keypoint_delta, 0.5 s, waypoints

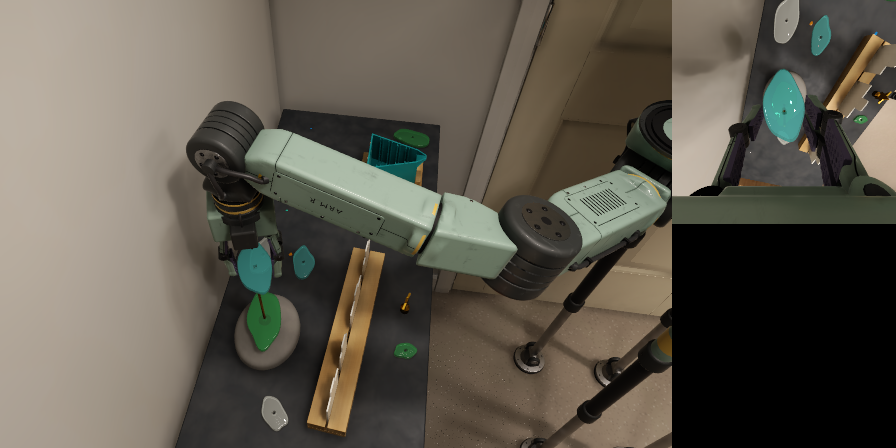R -122 659 426, 0 100 0, 99 0 16, 51. Camera 840, 0 80 60, 100 0 0

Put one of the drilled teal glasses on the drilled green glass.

R505516467506500500497499499
